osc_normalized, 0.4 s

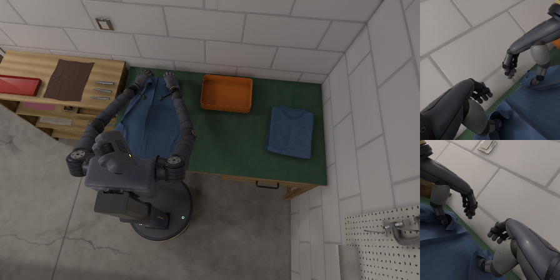R 793 -47 847, 58 27 -77, 69 33 64, 52, tips 15 12 124, 21 80 125, 4 79 125, -13 78 122, -28 81 109. L 792 70 847, 58 -27 -77, -70 32 -64, 51, tips 15 -13 124, 21 -79 125, 4 -79 125, -13 -79 122, -28 -80 109. Base. Camera -223 -410 2361, 36 2 -93, 7 -100 0

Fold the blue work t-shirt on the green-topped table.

[0.000, 0.000, 0.030, 0.000, 0.000, 0.000, -0.06, 0.000, 0.000, 0.000, 0.000, 0.000, 0.000, 0.000, 0.000, 0.000, 0.000, 0.000, 0.000, 0.000, 0.000, 0.000, 0.001, 0.000, 0.035, 0.000, 0.000, 0.000, -0.06, -0.003, -0.009, -0.001, 0.000, 0.000, 0.000, 0.000, 0.000, 0.000, 0.000, 0.000, 0.000, 0.000, 0.000, 0.000, 0.000, 0.000, 0.000]
